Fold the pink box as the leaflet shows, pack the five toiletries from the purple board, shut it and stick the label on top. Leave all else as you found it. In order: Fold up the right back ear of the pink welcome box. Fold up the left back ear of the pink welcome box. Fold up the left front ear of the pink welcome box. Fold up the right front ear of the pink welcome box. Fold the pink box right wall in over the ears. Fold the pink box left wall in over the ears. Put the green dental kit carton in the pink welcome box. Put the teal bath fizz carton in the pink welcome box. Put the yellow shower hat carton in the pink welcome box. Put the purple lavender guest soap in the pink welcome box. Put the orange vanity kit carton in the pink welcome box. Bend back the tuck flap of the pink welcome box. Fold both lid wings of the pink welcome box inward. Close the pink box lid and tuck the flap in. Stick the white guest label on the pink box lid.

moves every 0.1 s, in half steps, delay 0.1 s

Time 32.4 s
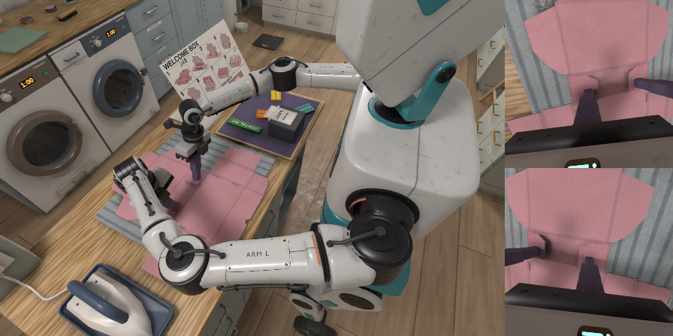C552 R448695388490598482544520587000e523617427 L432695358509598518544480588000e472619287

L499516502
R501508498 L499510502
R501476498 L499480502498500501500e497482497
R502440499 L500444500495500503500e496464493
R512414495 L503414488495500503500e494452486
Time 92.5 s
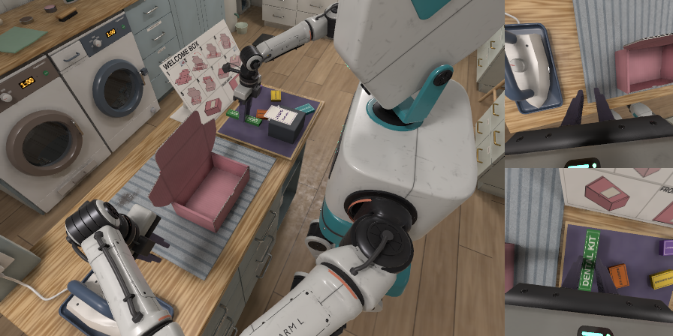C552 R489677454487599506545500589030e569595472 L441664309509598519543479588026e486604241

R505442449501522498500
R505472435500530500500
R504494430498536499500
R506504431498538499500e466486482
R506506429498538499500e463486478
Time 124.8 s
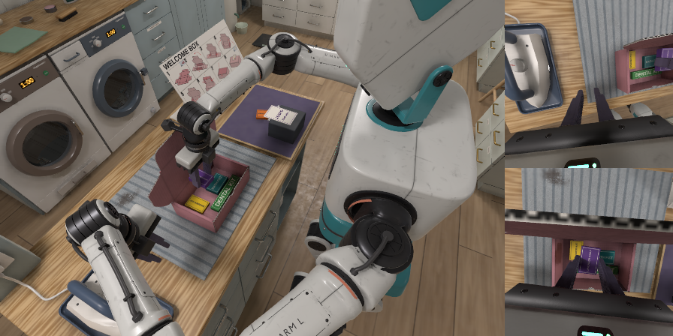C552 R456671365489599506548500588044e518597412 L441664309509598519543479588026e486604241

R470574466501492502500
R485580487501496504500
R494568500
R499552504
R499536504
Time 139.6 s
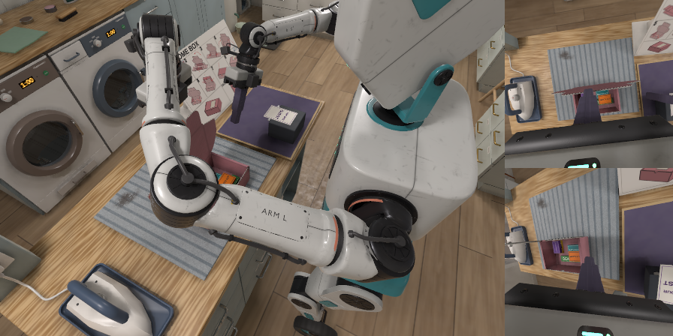C552 R483653418476590463555544571000e568598472 L446623374481598510544500590000e476578298

R481482528492466512500
R486486521495474509500
R493494510499488504500
R498498501499496502500
hold
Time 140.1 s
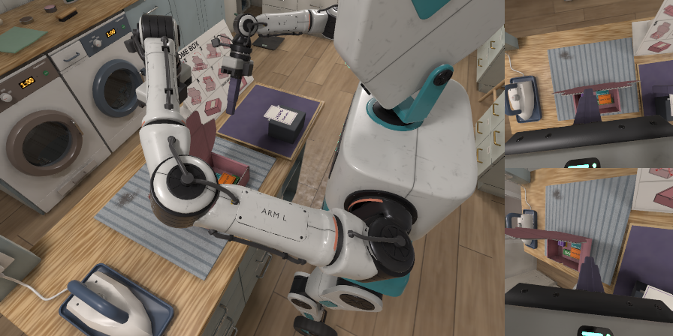C552 R480650422478586455538551578000e567600471 L446623374481598510544500590000e476578298

hold
L501510498
L503518497
L510520495
L519514491
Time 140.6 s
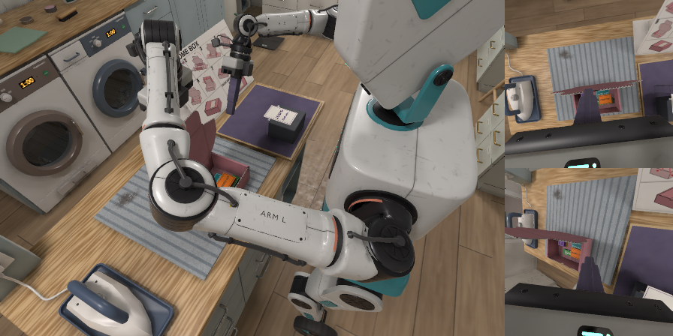C552 R480650422478586455538551578000e567600471 L447625374481598510544500590000e476579297

L536512484
L549516477
L549526477
L541536481
L534550485
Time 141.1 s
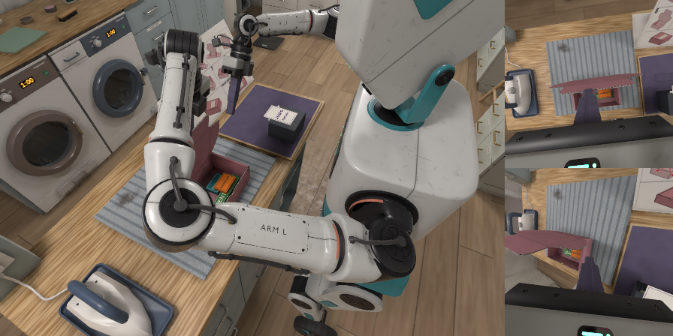C552 R480650422478586455538551578000e567600471 L457627369479597511544500590000e475580290

L526564489e494520484
L519572493
L514562496
L507554498
L497554503
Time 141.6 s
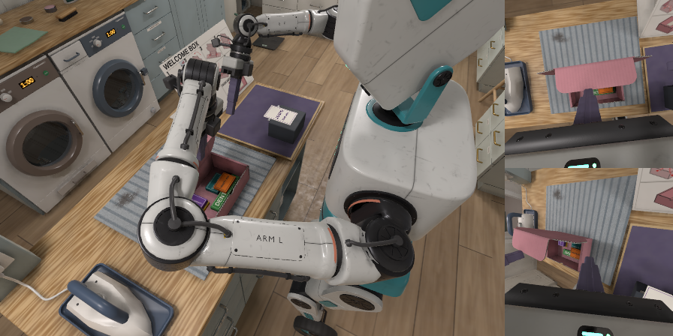C552 R480650422478586455538551578000e567600471 L463642366480598510544500590000e473586285

L487552509
L488544507501500498500
L518516489506502493500
L542486462512502487500
L517482436513502483500e510508409
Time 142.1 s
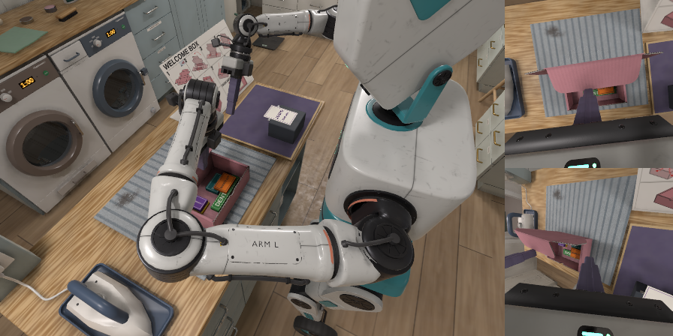C552 R480650422478586454538551577000e567600471 L464649365484598513545496589000e472590283

L476494420513502483500
L452500417516502482500
L445502417516502482500
L443502416513502483500
R496500501 L442502420513502483500
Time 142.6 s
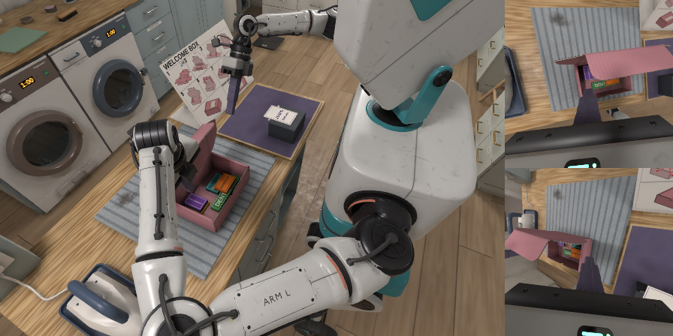C552 R480650422478586455538551577000e567600471 L455647341501596528544474586000e479598253

R473502498 L433504430513502483500
R451502496 L425508444513502483500
R447502497 L416512481513502483500e486508527
R459502498 L415514519515502486500e469502562
R477502501e479492487 L430512538512502489500e463506575
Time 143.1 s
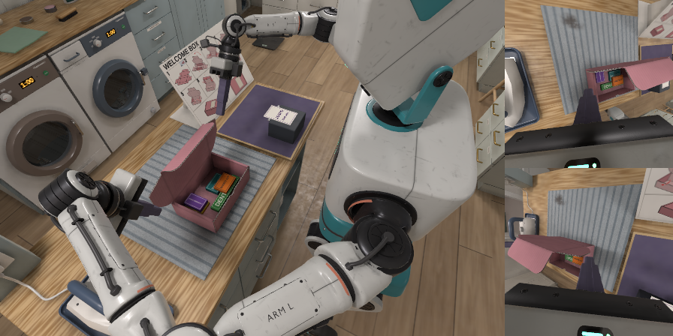C552 R470650421478586454538550578000e559600468 L436649331516590540540457580000e480602251

L451508540509502490500
L474504526
hold
L499500504
hold
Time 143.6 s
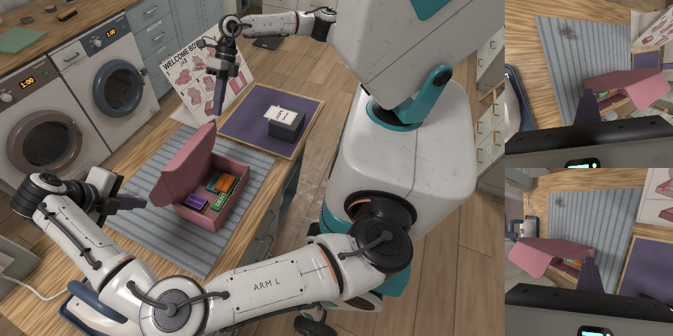C552 R468651421478586455538551578000e557599467 L427651337522586545539450577000e474604265

hold
hold
R503500490 L509500505
R504500480 L517500507
R507500477 L523500507
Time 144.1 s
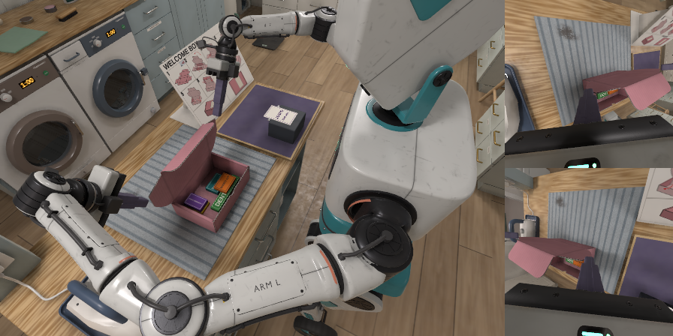C552 R469651420478586455538551578000e557599467 L428651338522587545539450577000e474604265

R513500479 L526500504
R521500477 L532500499
R527500471 L540502497
R528502460 L549502504
R524506453 L553506512
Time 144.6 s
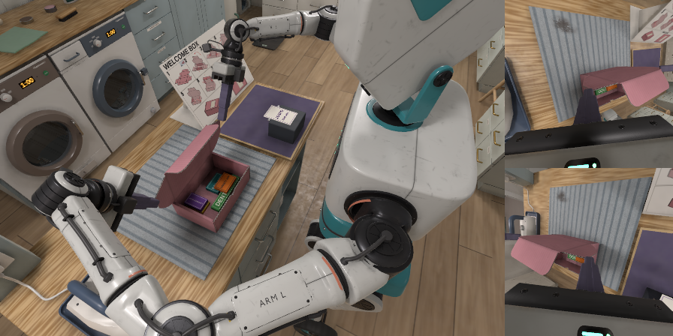C552 R474650414478587455538550578000e560599468 L436651337521587545538451578000e477604258

R516512446 L552512522
R506518445 L546520526
R497522447 L538520532
R489520447 L534518539e494502507
R480520446 L531518545e493500517
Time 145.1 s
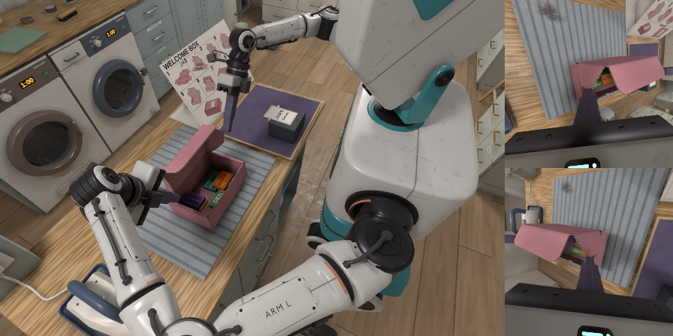C552 R477652400477586455538550578000e558599467 L449653344521587546539450577000e479606253

R474518448 L524516547e489500524
R479512467 L514512536e492498519
Le495500511
R505502518 L492502485
R515500542 L476500460
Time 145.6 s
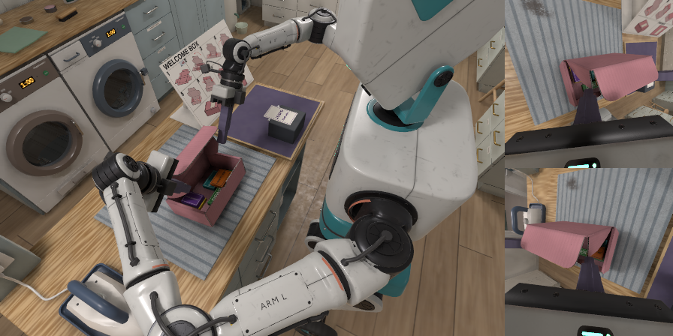C552 R475654394478586455538551578000e553599465 L452654349522586545539450577000e477606255

R517498555e539496522 L467498450
R516496559 L462496453
R505494560 L454496459
R493494558 L449498468
R474498545 L448498493
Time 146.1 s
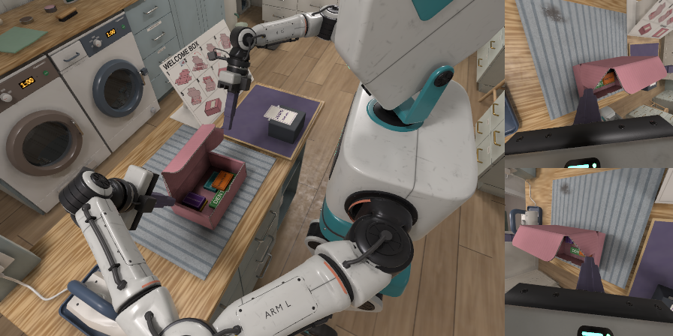C552 R477652409478586454538551577000e561599469 L442652337522586546539449577000e479606253

R457500525 L454498520
R451500496 L471500541
R454500478 L490500547e486490540
R474500482502500501500 L499498531
R492500493 L501500511
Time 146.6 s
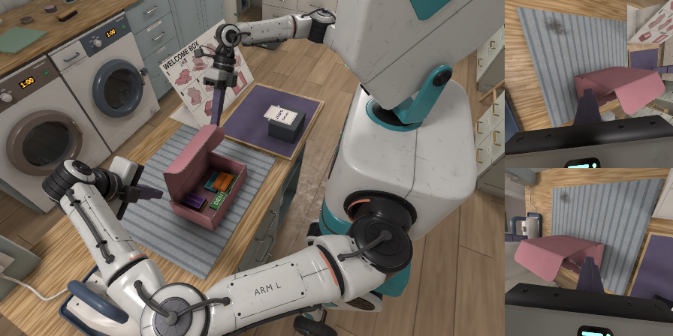C552 R467652409478586455538550578000e552599464 L436652346522587545539450577000e474604264

hold
L500500500
R499500498 L501500502
R494500484 L512500516500498500500
R489500467500498500500 L521502529
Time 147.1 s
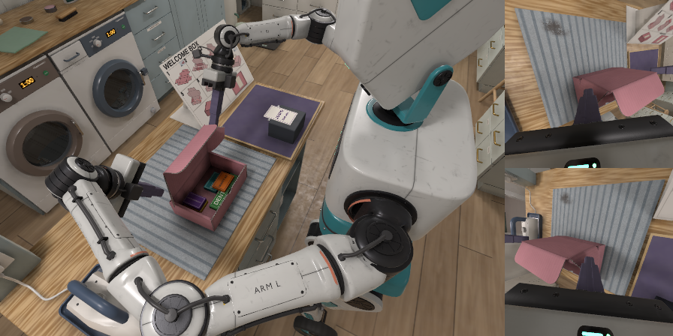C552 R466652408478586455538550578000e552599463 L437652347522587545538450578000e474604264

R488500469 L519502528
R490500478 L512502522
R491500487 L508502515
R497502491 L508502509
R517508484 L526508497
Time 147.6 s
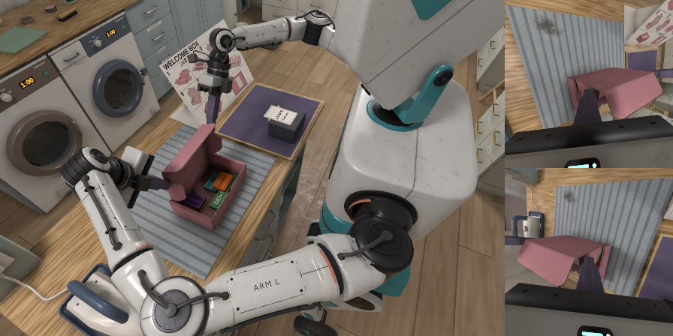C552 R464652403479587455537550578000e548599461 L439652352521587545538450578000e474604265

R538516476 L546516486
R548522472 L553524482
R546528472e525502516 L553530484
R541534473 L550536486
R541538475 L546540485e516512467
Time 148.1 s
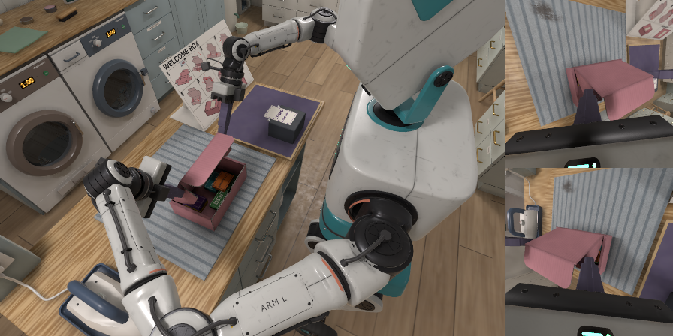C552 R476658397478587456537550578000e555600466 L451658346520587545538451578000e478608253

R536542477 L541546487e514510473
R532548478 L539550489e513512477
R527552481 L534554491
R519550485 L527552493
R510530488 L517534499
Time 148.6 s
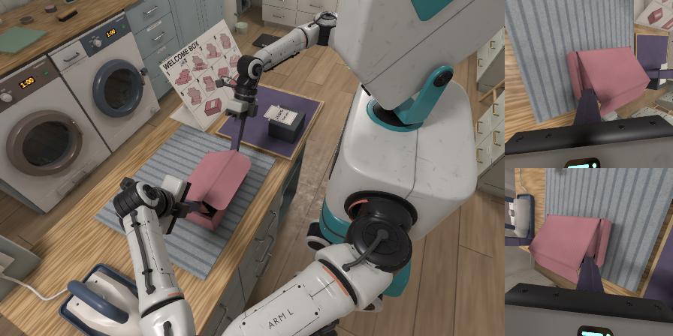C552 R484670393478587456537550578000e559604468 L459670342520587545538451578000e482611246

R507508498500500500500 L504512499
R523488519506500502500 L485486481
R547472537512502501500 L464464466498500499500
R570462517516504503500 L449438483496500501500
R581460480518502501500 L442422512496500501500
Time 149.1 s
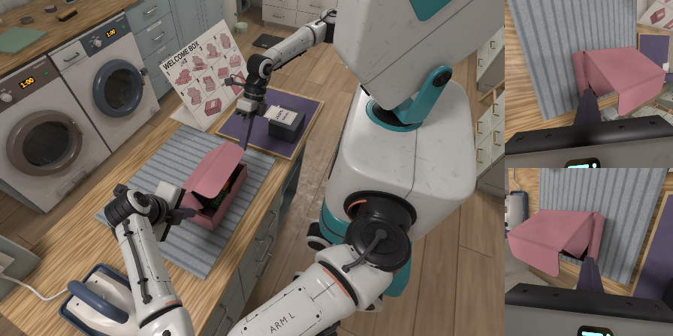C552 R491667398476589461538545581000e564602470 L455666338521587544538451579000e483610245

R574460449520502502500e489448488 L442418533495500503500
R554462430520502502500 L451422544495500503500
R519472416520502502500 L477436564495500503500e472464573
R484484408518502501500 L504458585e476468572
R461492405518504501500 L527482593497500503500e483478566
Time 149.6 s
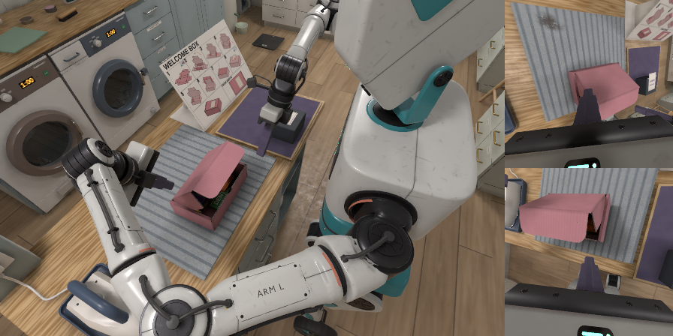C552 R503657378473594481539529588000e550586460 L445645353520589540539455580000e474600266

R453494407518504501500 L539496593497500503500e489484559
R456494416516502503500 L540500583497500503500e492490554
R464494433512500503500 L532498568
R480496463507500504500 L518500537
R493498488 L507500512500498500500
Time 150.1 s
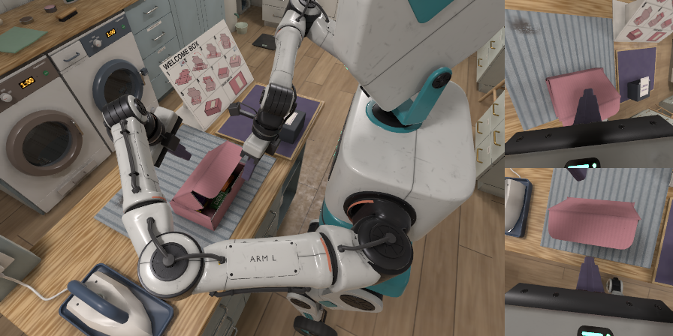C552 R493656359471596495541517590000e531579434 L453644372518591538540458581000e472598280

hold
R500502500498500499500
hold
R500500500 L498506499
L498530508
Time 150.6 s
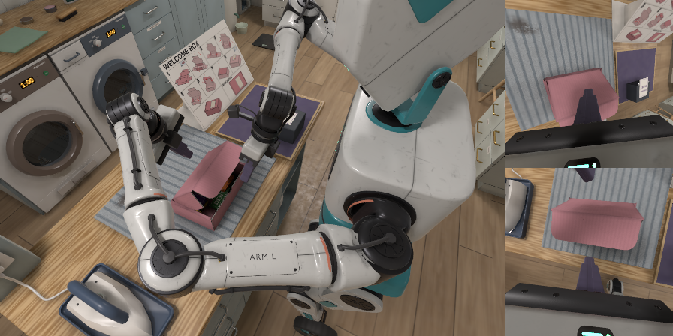C552 R493656359471596495541517590000e531579434 L453645373518591538539458582000e471598280

L495558517
L496574522
L494578521
L494570519
L497556516e499518512
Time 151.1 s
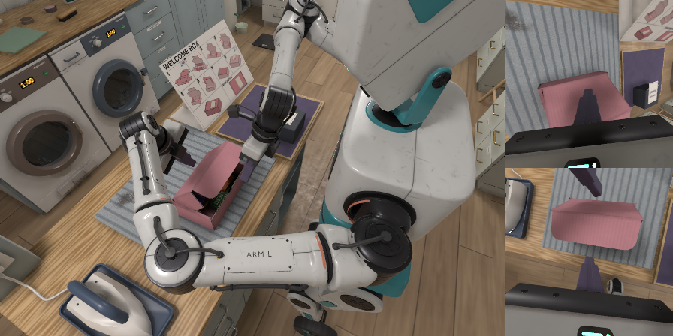C552 R493656359471595495541517590000e531579434 L452661377518591538539458582000e471605283

L504536507
R498502501 L507516498
R480508511 L508510494
R465518519 L510512495
R468526516 L507512496
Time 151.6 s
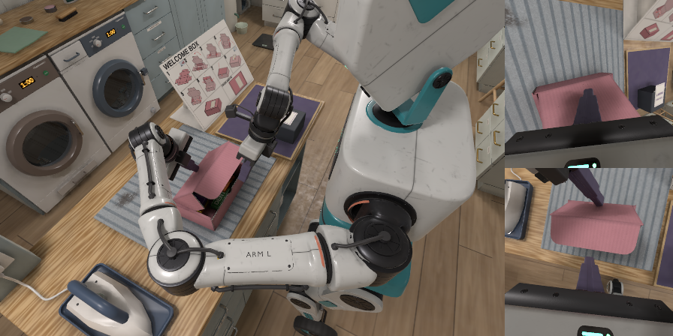C552 R489658361471596495541517590000e531581435 L453668378518591539539457582000e471608283

R481532509
R481532507
R478532510
R473528513
R471522514
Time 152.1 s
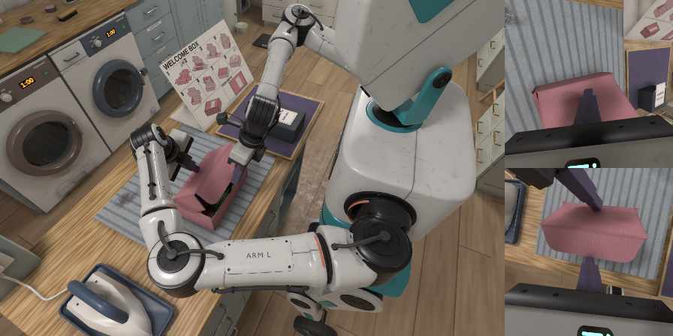C552 R485666363471596494540517590000e529585436 L453669378517590539539457581000e471608283

R466516515
R466512515 L505508497
R481512509 L507514496
R496516501 L510518495
R503520497 L512524493
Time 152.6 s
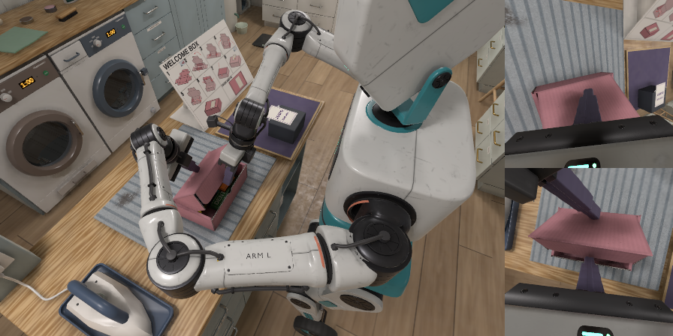C552 R479671366472596494541517590000e528590436 L453669378517590539539457581000e471608282

R505522497e495502494 L512528493
R507516496 L512528495
R510508495 L505522497
R507504496 L502516499
R502502501
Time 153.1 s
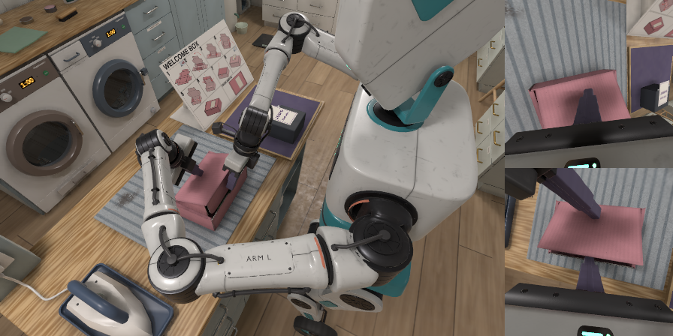C552 R481675364471596494541517590000e528591435 L456672377518590539539457582000e471610281

hold
hold
R509500497 L501512498
R523496492 L502514499
R544488499 L502520499
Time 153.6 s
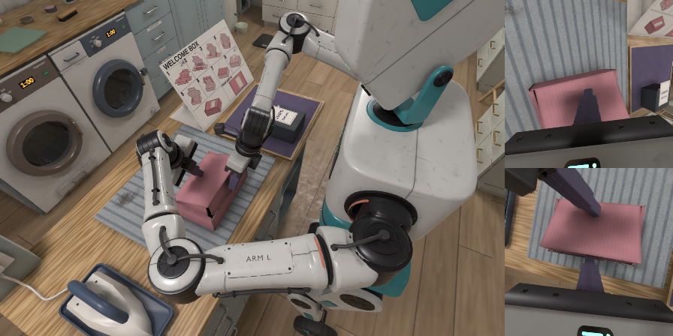C552 R483675364471595495541517590000e528590435 L456673377518590539539457582000e471610281

R557480513500502500540 L502524499
R545476526496512493540 L501528498
R524476532490526485540 L498526499
R511476534489532482540 L498520499
R508476538489532480540 L496510499498500501520
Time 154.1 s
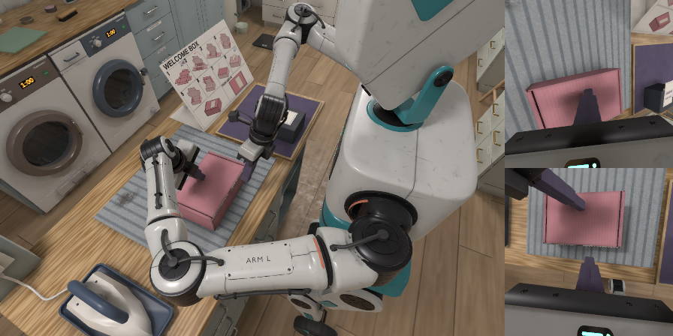C552 R494668370477597493556518581021e534587444 L457677377518590539539457581000e471612281

R508476536489532480522 L494482486490500505500
R510478536489532482500 L489454467483500508500
R510476536491532483500 L485452439480500511500
R510476536491532483500 L480470413478500512500
R511478534491532483500 L475482401476500510500e506470458
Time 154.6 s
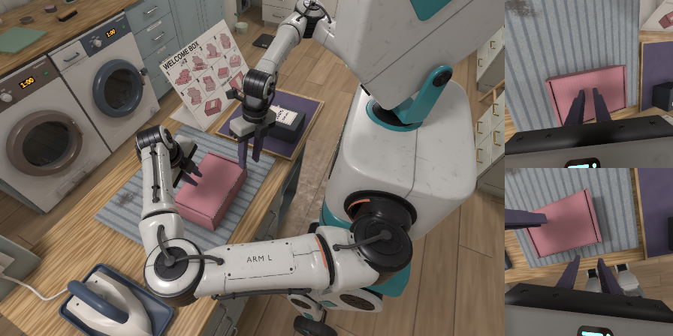C552 R496661380492599488580514558043e541587452 L453669364511596525542473587020e471605276

R510480536489532482500 L473484400476500510500e510468459
R511480539489532482500e530502526 L475484401476500510500e512472460
R513478541489530480500 L476484403476500510500e511480462
R511476541489530480500 L477482416480500511500e509482469
R511482539487530480500 L483490432483500508500e510486474
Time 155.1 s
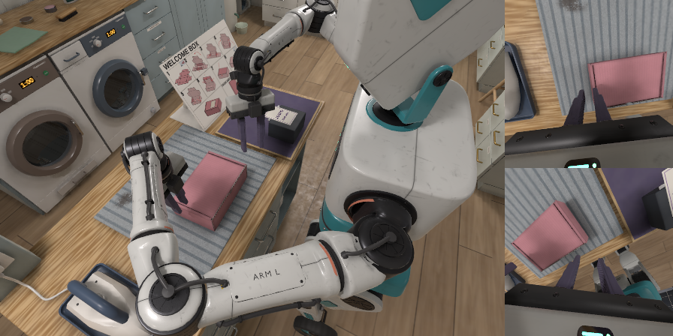C552 R499655391504597478595503531043e549588459 L447665338501600505543495590020e474598265

R511480541489530480500 L490494462489500503500e506490485
R512482543490530478500
R512482543490530478500 L501500498
R512486543487530480500
R512488545487530480500
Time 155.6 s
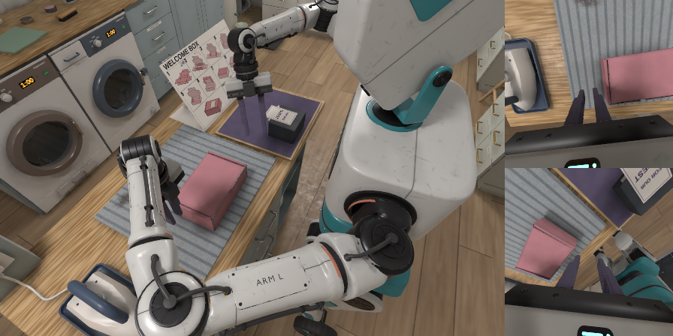C552 R502650402514592464599486503043e557590465 L446664333500600500543500590020e475597264

R512490545489530480500
R513492548489528480500
R514494550487528480500
R512496551485528479500
R512498551485528479500e530508513
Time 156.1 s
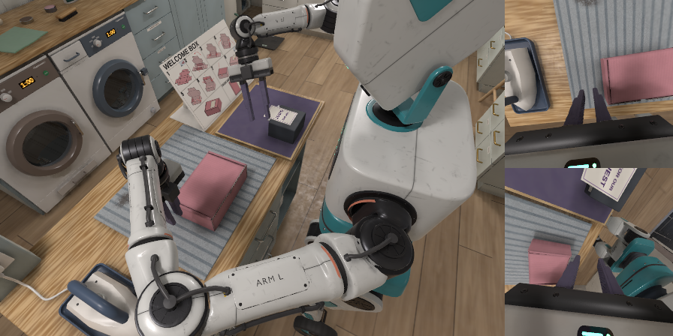C552 R505648414519585450593468481043e564594469 L446664333500600500543500590020e475597264

R512500551487528480500
R512502551487528480500
R514506552485530479500
R514506552485530479500
R514506552487528480500
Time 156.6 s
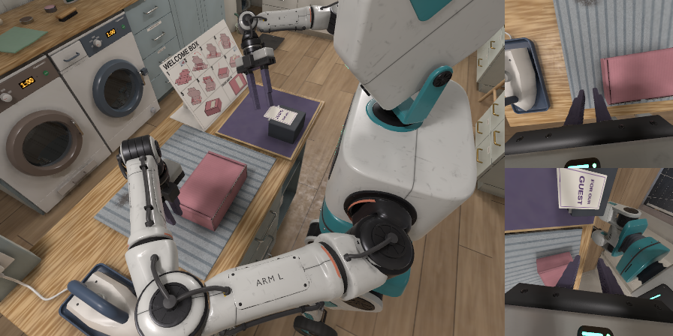C552 R509649428518573434577447463043e571597472 L446664333500600500543500590020e475597264

R514508552487528480500
R515512556485528481500
R515514563485528481500
R516514565485530481500
R517516563484530483500
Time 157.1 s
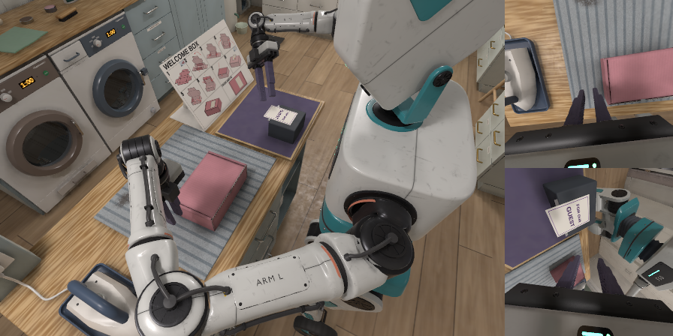C552 R513651444511559420554429454043e576603474 L446664333500600500543500590020e475597264

R517520561484528483500
R517522561484528483500
R516528559484530483500
R515534555484530483500
R512536545484530483500
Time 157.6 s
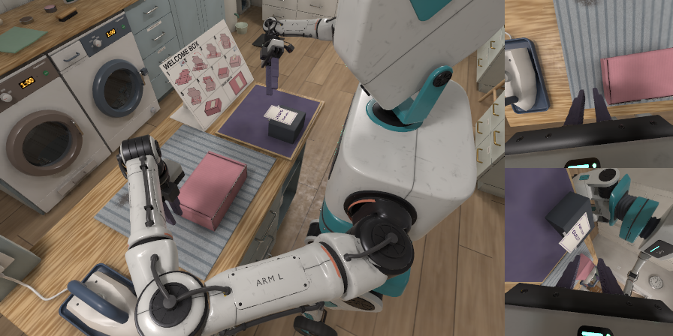C552 R517658461495545411527415455043e577610475 L446664333500600500543500590020e475597264

R509536534484530485500
R508536523483530487500
R507534519484532489500
R504536516484532489500
R504536514485532487500e535514502
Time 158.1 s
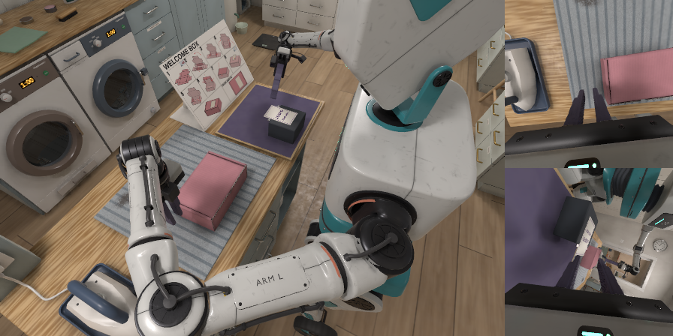C552 R520667469474533409504406465043e579619474 L446664333500600500543500590020e475597264

R502538509485534487500e543508504
R503536505484532489500
R503522503492520493500
R501508502
R498500501500500500500
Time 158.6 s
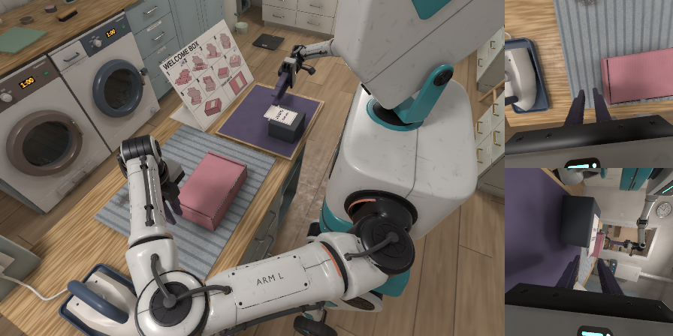C552 R520675471455526415488403477043e589622475 L446664333500600500543500590020e475597264

R498500499
hold
R499502496
R491504472
R481508451
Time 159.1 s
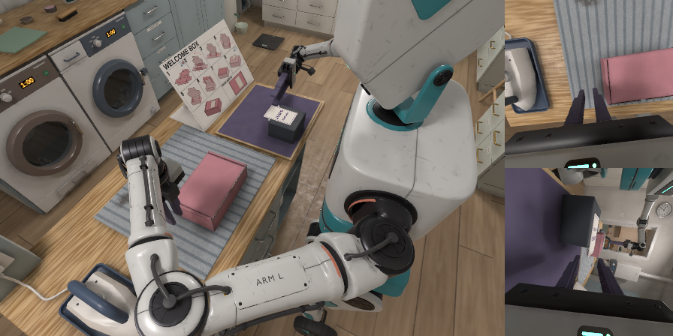C552 R520676470455526414488403477043e589622475 L446664333500600500543500590020e475597264

R481506453
R485504466
R494498484
R500492494
R500492500
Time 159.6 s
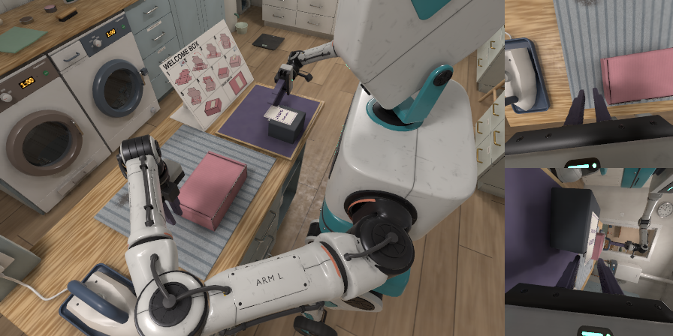C552 R516676460455525414488403477043e594619476 L446664333500600500543500590020e475597264

hold
hold
R500500500500500500460
R500500500500500500460
R500500500500500500460
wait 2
R500500500500500500478
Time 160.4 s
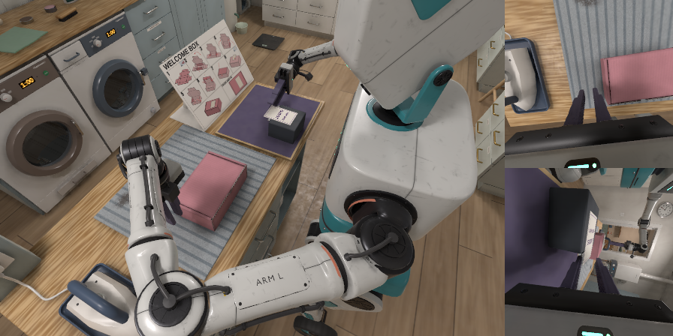C552 R516675460455526414488403477011e594619476 L446664333500600500543500590020e475597264

hold
hold
R501498498
R500490500
R500476500
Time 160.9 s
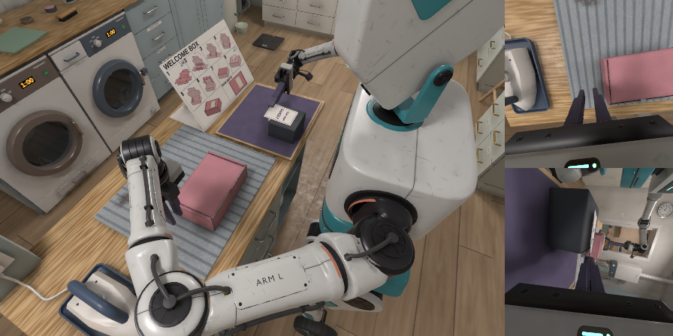C552 R516675460455526414488403477000e594619476 L446664333500600500543500590020e475597264

R500464500
R500456500
R500448500
R500448500
R502466501
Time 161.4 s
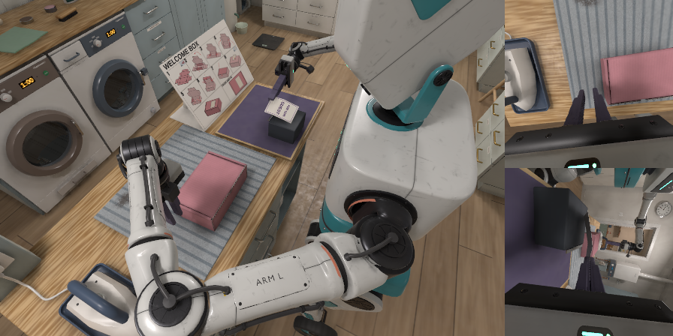C552 R516665460455526414488403477000e599615476 L446664333500600500543500590020e475597264

hold
hold
hold
R472496469494500505500
R445494438491498508500
